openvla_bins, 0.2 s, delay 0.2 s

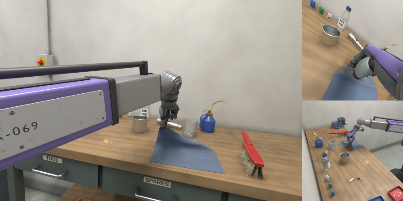R 54 109 682, -13 97 21, 27 -17 95, 0, tips 16 40 122, 24 50 120, 6 49 123, -8 28 65, -17 31 57. Camera 310, 7 -98 -16

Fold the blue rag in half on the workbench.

124 137 118 127 124 127 0 128 128 128 128 128 128 128 128 128 128 128 128 128 128 128
